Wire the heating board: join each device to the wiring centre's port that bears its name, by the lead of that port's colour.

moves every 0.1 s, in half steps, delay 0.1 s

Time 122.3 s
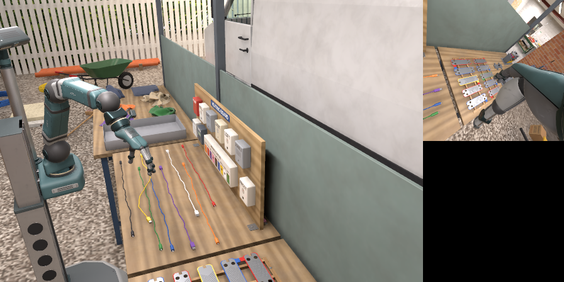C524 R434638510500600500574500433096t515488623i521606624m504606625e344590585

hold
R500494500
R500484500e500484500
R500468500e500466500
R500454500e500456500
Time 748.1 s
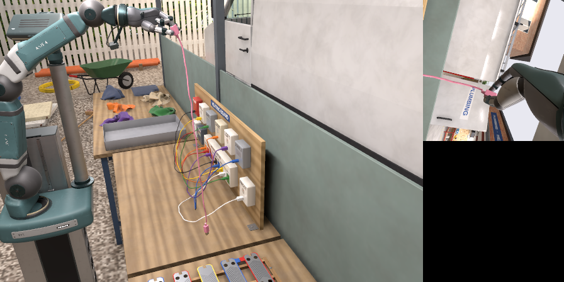C524 R471529521583535456554472579004t516533624i516559625m506545563e339564510

B499501585
B499502584
B499502582
B499502580
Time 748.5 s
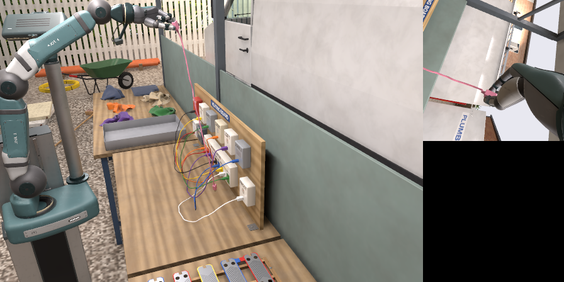C524 R467529557591535478532472590004t516533624i516559625m506545563e342564513

B498502577
R498500500 B499502573
B499502569
B499502564
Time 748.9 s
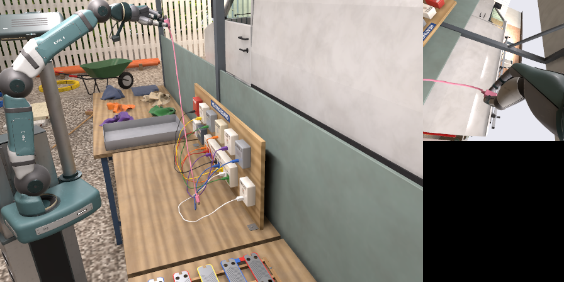C524 R453529591594535502508472596004t516533624i516559625m506545563e344564517

R500500498 B499502559
B500502554
B500502547
B499502540
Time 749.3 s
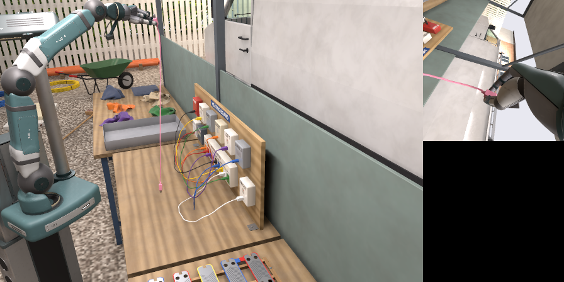C524 R442529609592535516494472596004t516533624i516559625m506545563e345564519

R500500498 B499502535
B500502530
B500502522
B500502513
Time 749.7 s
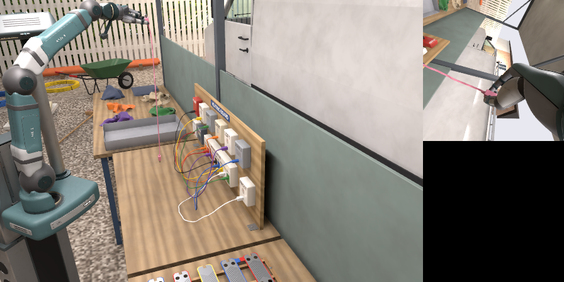C524 R431529621590535526483472595004t516533624i516559625m506545563e345564521

R502498498i501491497 B499502507
R500498498
hold
hold
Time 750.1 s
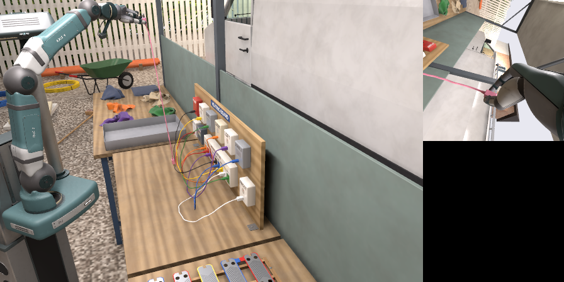C524 R429529624589535528481472594004t516533624i516559625m506545563e345564522

hold
hold
B500500500
hold
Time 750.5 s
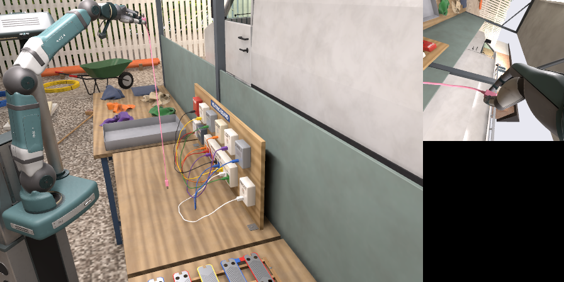C524 R429529624589535528481472594004t516533624i516559625m506545563e345564522

hold
hold
hold
hold
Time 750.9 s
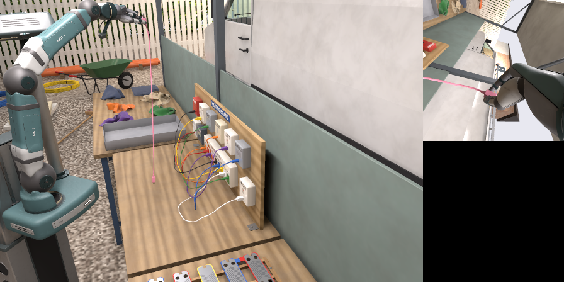C524 R429529624589535528481472594004t516533624i516559625m506545563e345564522

hold
hold
R500500500500500500500
hold
